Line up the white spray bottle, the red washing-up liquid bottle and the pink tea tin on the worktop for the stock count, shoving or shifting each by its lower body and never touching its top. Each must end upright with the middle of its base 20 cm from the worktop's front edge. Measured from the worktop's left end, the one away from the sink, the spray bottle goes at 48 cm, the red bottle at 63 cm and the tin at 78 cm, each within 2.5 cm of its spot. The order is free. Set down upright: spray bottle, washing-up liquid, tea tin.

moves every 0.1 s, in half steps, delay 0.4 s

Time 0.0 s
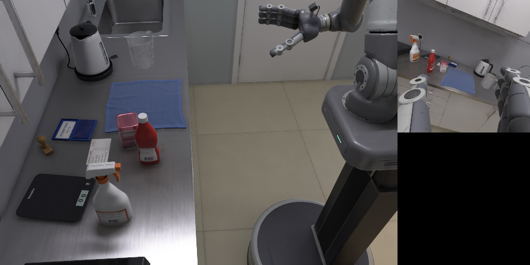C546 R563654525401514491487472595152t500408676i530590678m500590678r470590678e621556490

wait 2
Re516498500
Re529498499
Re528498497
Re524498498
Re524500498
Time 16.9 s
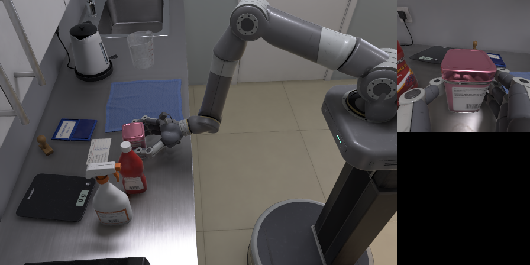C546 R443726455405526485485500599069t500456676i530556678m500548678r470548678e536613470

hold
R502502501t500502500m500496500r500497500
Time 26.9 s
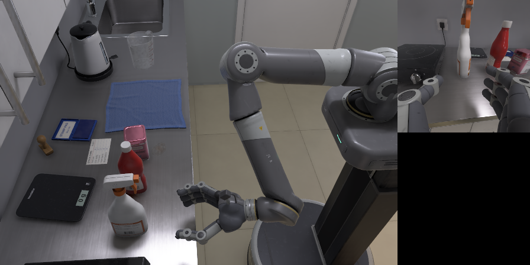C546 R491714377404526507507500600093t500441676i530557678m500557678r470557678e528626435

done
